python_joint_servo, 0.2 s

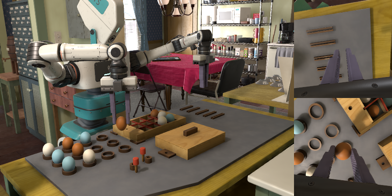R joints 125 41 -118 84 -65 90 -93, 508 -267 124, 1 -1 -100, 77 64 0, 39. L joints 121 58 -105 89 106 -101 26, 471 360 138, 0 0 -100, 9 100 0, 16. Torso joints 283. Base. Camera 1308 -964 494, -66 70 -26, 73 68 -3
right.servo_j([2.183, 0.715, -2.053, 1.473, -1.128, 1.567, -1.622])
right.gripper.move(0.039)
left.servo_j([2.114, 1.004, -1.839, 1.551, 1.850, -1.771, 0.446])
left.gripper.move(0.016)
torso.move(0.283)
base.move(0.000, 0.000, 0.000)

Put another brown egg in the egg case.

right.servo_j([2.191, 0.627, -2.045, 1.526, -1.081, 1.523, -1.500])
right.gripper.move(0.036)
left.servo_j([2.112, 1.006, -1.840, 1.553, 1.849, -1.768, 0.447])
torso.move(0.284)
